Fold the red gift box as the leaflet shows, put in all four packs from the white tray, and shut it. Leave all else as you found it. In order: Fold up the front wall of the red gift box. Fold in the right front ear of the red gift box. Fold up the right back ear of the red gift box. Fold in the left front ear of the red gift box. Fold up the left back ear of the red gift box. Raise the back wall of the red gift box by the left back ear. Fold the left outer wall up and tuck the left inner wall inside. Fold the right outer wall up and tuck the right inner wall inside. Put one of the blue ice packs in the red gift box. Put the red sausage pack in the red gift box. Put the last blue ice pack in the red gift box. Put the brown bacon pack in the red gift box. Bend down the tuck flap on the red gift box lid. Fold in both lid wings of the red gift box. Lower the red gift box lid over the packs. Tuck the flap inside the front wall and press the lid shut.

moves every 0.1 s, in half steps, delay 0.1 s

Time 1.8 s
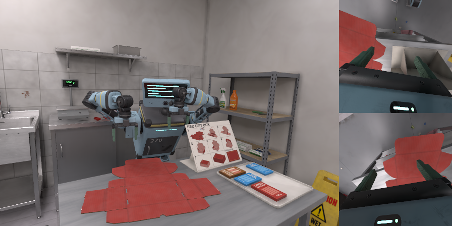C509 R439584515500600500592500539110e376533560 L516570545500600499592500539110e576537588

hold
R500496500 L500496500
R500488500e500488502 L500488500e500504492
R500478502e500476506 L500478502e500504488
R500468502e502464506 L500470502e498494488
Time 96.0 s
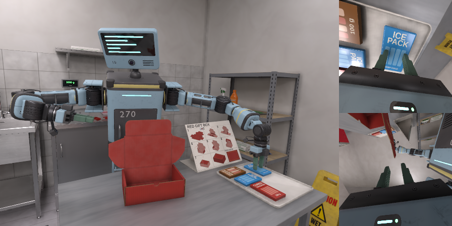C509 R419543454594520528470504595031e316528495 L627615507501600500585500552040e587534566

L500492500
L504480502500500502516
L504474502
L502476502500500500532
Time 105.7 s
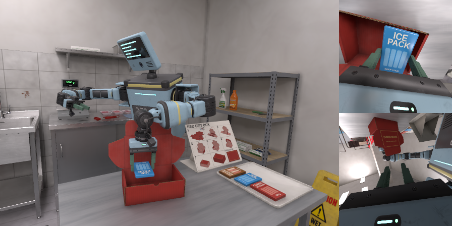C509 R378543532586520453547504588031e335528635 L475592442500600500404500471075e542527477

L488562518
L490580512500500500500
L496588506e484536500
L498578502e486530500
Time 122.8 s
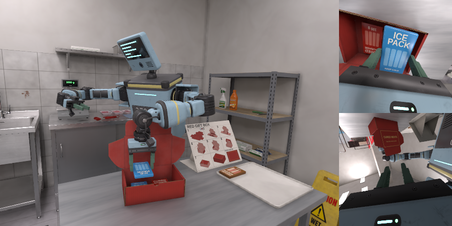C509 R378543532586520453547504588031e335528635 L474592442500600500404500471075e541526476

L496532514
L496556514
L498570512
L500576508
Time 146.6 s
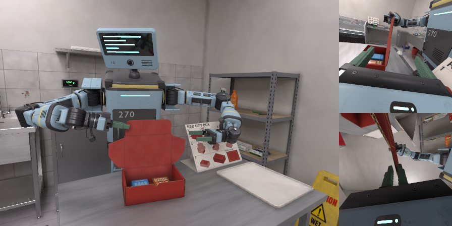C509 R457552462594521529470501596006e334544478 L532566488402500480480503598110e587529566

R510504484546500515500
R509508478560500520500e528512485
R509510478567500522500e534528489
R509514480569500522500e538540491
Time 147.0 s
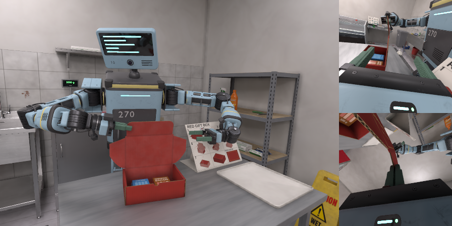C509 R459552459592520535473467590002e339545474 L531567488402500480480503598110e587529566

R506518482571498522500e538546495
R506522484571498522500e538548497
R506524486571500522500e536544501
R504526488571500522500e534546505
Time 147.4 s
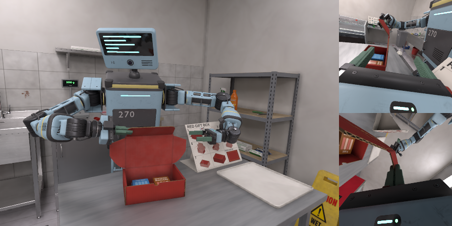C509 R460555454589513544481423561002e347554473 L532567488402500480480503598110e587529566

R504528490569500522500e534550511
R504530494569500522500e530548513
R502530498569500522500e524546517
R500530500569498522500e521548521
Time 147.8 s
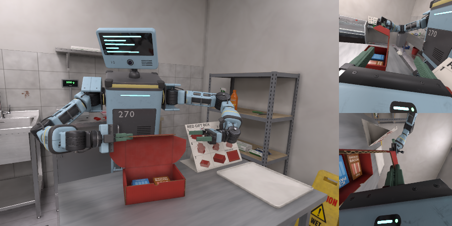C509 R461561452588503548495401515002e354563475 L531566488402500480480503598110e586529566

R500528502567498522500e517546522
R500528506563500522500e509540524
R500524508558500519500e507536524
R500516506536498513500e506524518
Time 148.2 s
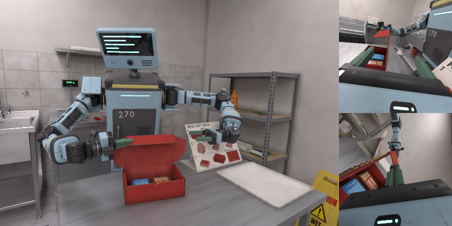C509 R461566453588493547509406468002e357573479 L531566488402500480480503598110e587529566

R498504504512498504517
R496492498492498498500
R490478490482498496531
R478468481492500500500
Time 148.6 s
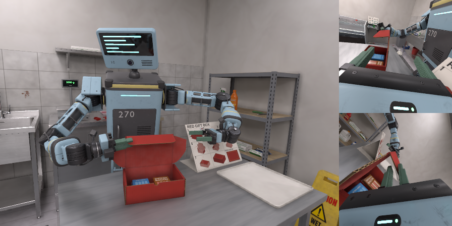C509 R461566453588491547511408462023e358576481 L532566489402500480480503598110e587529566

R467462479510500504500
R456458483538500511500e474492503
R454458493560500520506e471508519
R463472519565500530500e453506527
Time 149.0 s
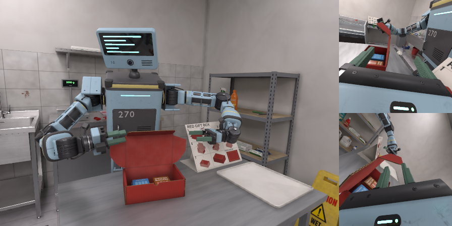C509 R453557449588489545516416448039e355572480 L531567488402500480480502598110e587529566

R477486547565502538507e435492530
R482500564565502542500e433490534 L500500502
R484502566563502540509 L496500500
R489508556555500533500 L478502497
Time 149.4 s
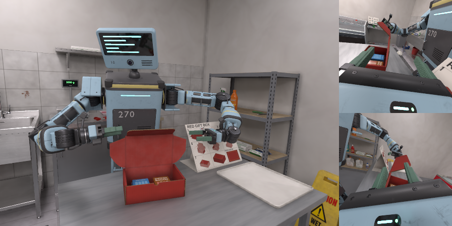C509 R448555459592493539533456416053e343572487 L531566489402500480480503598110e587529566

R491514542545500529520 L458500493e498496490
R493524522531500521500 L438500490e498494486
R498532508520500513525 L426498490500498500500e497498480
R502538502514500508500 L422500490
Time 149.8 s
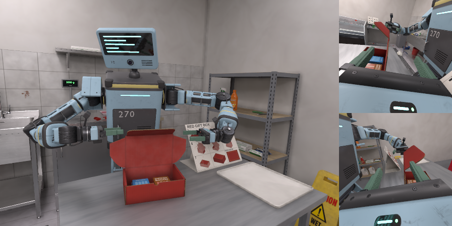C509 R446558467593499538537490408082e333567490 L521566487402500480480503598110e586528564

R504532500510500506521 L424498488
R508536500506500504500 L432502490
R512532502 L448500493
R510518502 L470500495
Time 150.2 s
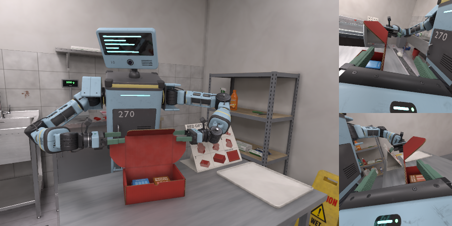C509 R448566467593500537537497407110e334569491 L506566485402500479479503598110e585529559

R504506500
hold
hold
R524498505504502502500 L488498490504502502500
R544498507508504502500 L477498475508504502500e491494462
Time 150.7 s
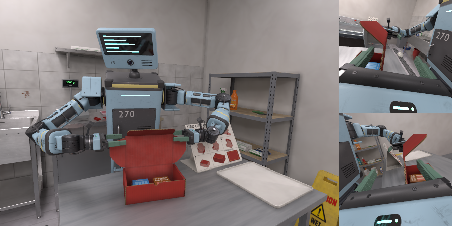C509 R449568467593500538538497407110e335570491 L503566484402500479479503598110e585530557

R544498491508502502500 L483500464
R533500473 L493500456502502500500
R541500469500494500500 L485498452500508502500
R549498467500488498500 L477498447500512502500
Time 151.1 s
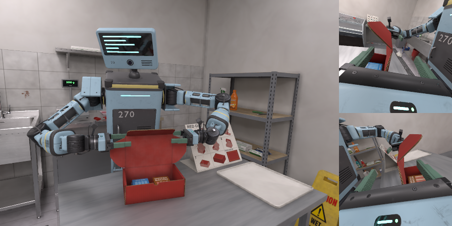C509 R455567464594501535535501406110e341572488 L501566477402501480480499598110e583529550

R555500471502486498500 L469502447500512502500
R558500481502486498500 L461502453500512502500e464504429
R560500496500488500500 L451500465500512502500
R556500503500490500500 L449500473502510502500
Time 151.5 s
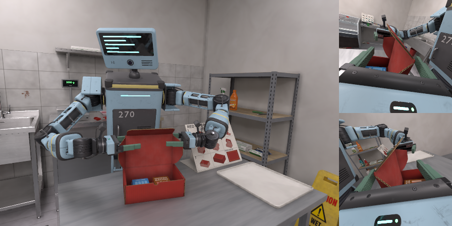C509 R466567458590500544544502410110e355573480 L496566467401500489489499599110e576531536

R544504499510494502500 L463502475510508504500
R532510487520496505500e538494489 L481508471520504507500
R521516471530498509500e534494491 L499516466530502509500
R517520462534500511500e538506497 L507522462536500511500
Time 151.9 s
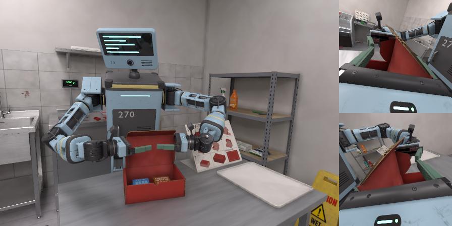C509 R476568457587498548548509413110e366573476 L488567461400498494495491599110e569532526

R513524460538500511500e540516503 L511526460538500511500
R511526464538500511500e542518507 L509526462536500511500
R509528464538500511500e544516509 L509528464536500511500
R509532464536502511500 L511532466536498511500
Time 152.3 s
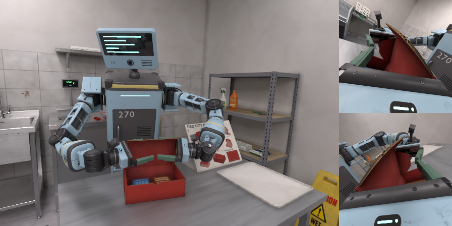C509 R479573449588492547547535419110e375575476 L490572453401492494497465594110e563537519

R503532462524512513500 L517532468528490503500
R497530462512520516500 L523530471520480495500
R489526462504524516500 L529526475512474486500
R487524468500524516500 L529524479508474484500
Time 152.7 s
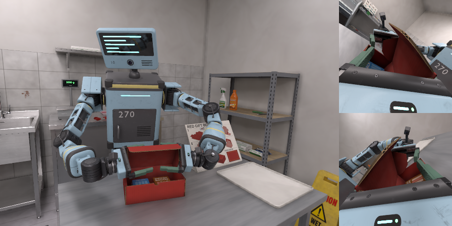C509 R479579441592493539536554424110e377576477 L494578446402492484491446584110e560541518

R491516478498516510500 L520514485504484490500
hold
hold
R500500498500500500500
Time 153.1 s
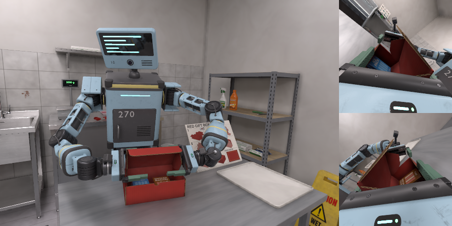C509 R477583437596500528523556420110e372576478 L498581443404500472477444580110e563540521

hold
hold
hold
L498500500
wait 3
R500494496484498500500 L504494496486498492500e504486500
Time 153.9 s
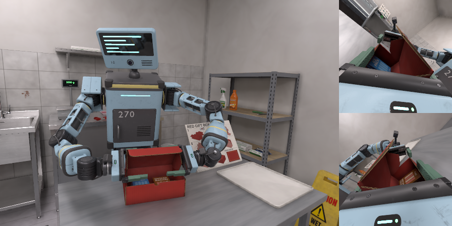C509 R477583437596500528523556420110e372576478 L498581443404500473477444580110e563540520

R498488494468498499500 L508488492472496483500
R496486492462496499500 L510484492467498479500
R496488492462496497500 L508484494467502479500
R496486492460496497500 L508484494467504479500
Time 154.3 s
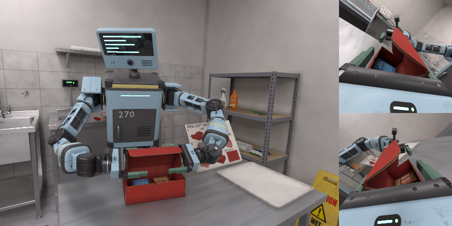C509 R477580436596505529525540412110e372574476 L499579442404505471471460587110e565537521

R496486492460496499500 L506486494466504481500
R496486492462496499500 L506486496466504481500
R496486494462498497500e490484492 L508486498469504479500e506478506
R494486496460500497500 L508486500467502479500e510476510
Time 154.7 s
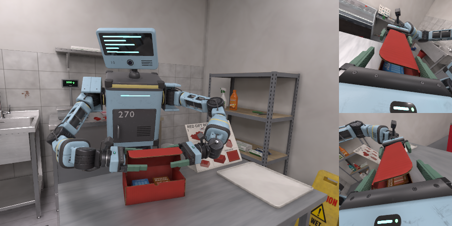C509 R477577435595512530528513405110e372572474 L500576441405512472470488595110e566534522

R492488498460500497500 L506486502466500481500e514482514
R494492500462500497500 L504490504466498483500e518490518
R494492502464500497487 L506490504466498483487
R494496506472500497500 L502496508476500487500
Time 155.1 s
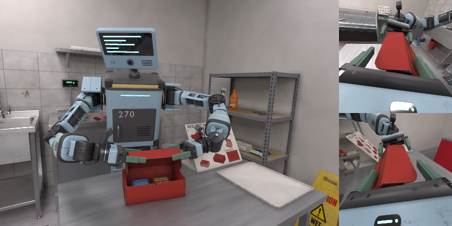C509 R475574434595518525528484405110e368570474 L501573441407518468471516594110e569530525

R492504510484500498475 L498502512486500492474
R494512514 L496512516
R496518516502500500492 L498518516502500500493
R498526512516500506500 L498524510518500506500
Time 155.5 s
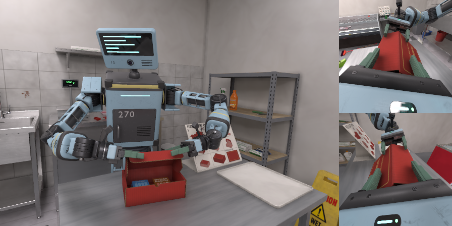C509 R474575436595520523528471408084e365571475 L501573444408520465472530591083e572530529

R500528506530500511492 L498528504530500509492
R500526502536500511500 L498526500536500511500
R500524502538498511491 L500522498538500511491
R500522502540498513500 L498518502538502511500e483496478
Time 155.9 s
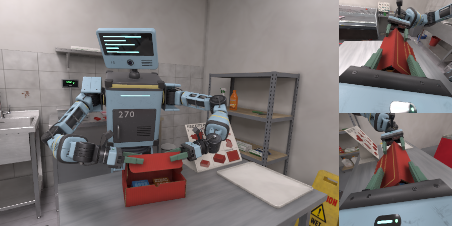C509 R473580438594520526528489405069e365572476 L501579445407521469471511595069e570531527

R500520504540500513490 L500518502538500511490e483496478
R500522504538500513500 L498518502538500511491
R500520504536500513500 L498518502534500511500
R500512504524498509500 L498512502522500507500
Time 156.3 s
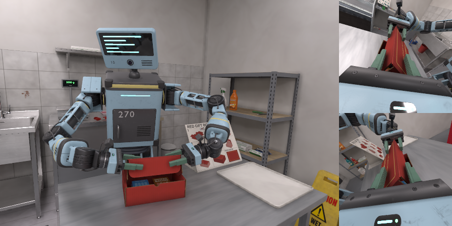C509 R473584438593520531528518406052e368571475 L501583445405520475471481594051e567531523

L500504502
hold
hold
hold
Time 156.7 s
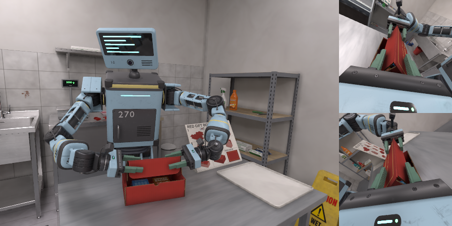C509 R473585438592520534528529408052e369571474 L501584446405520477472471592051e566532522

hold
R502514496512500504500 L502512494512500504500
R504526490522500507500 L502524488522500507500
R504534486526500509500 L502534486526500509500
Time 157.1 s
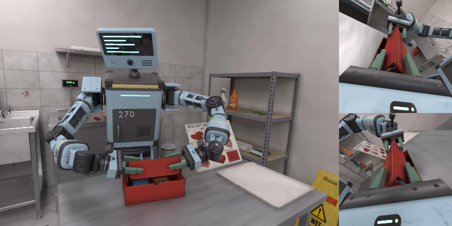C509 R473587437592519535527534410052e370571474 L501586445404519478472466590051e565533521

R504534488522500509503 L502532486522502507504
R504524490504500502500 L502524490504500500500
R504512492484500496503 L502512492484500494504
R502508494472500491500 L502506494472500491500
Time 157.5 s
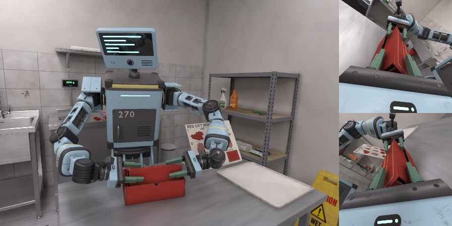C509 R474592435591519537526543413060e376571474 L502591442404519480474458587059e560538517

R502508494468500491504 L502506494468500491504
R502510492466500491500e496502502 L502508492468498491500
R504512490466500489507e498502502 L504510490468498489507
R504518488470500491500e504506504 L504516488470500491500
